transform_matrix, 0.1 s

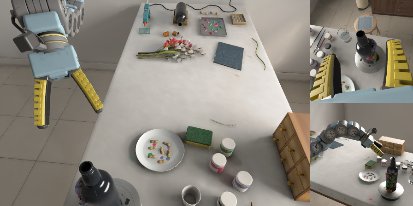R 486 -726 366, 35 -68 -65, -89 -46 1, 81. Base. Camera 680 -960 679, -9 68 -73, 99 11 -2
matrix: 0.301 -0.888 0.347 0.486 -0.573 -0.459 -0.679 -0.726 0.762 0.005 -0.648 0.366; gripper: 0.081
base: 0.000 0.000 0.000

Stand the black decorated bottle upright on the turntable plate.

matrix: 0.300 -0.888 0.348 0.485 -0.578 -0.460 -0.674 -0.724 0.759 0.001 -0.652 0.370; gripper: 0.080
